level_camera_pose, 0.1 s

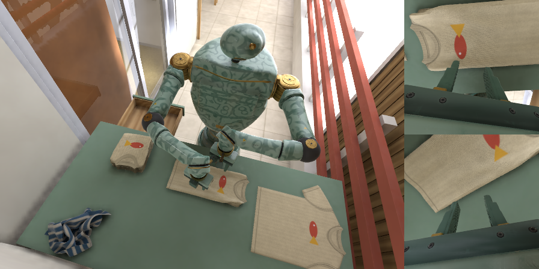R 30 878 355, 3 100 6, 85 0 -53, 46. L 130 882 448, -3 100 -8, -85 2 53, 46. Base. Camera 1811, 4 82 57, 100 -5 0
R508719339503600506585500447046 L532720362497600492415502553046 B500500500

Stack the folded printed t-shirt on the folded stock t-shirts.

R513719338503600507592500461046 L529720366497600492408501539046
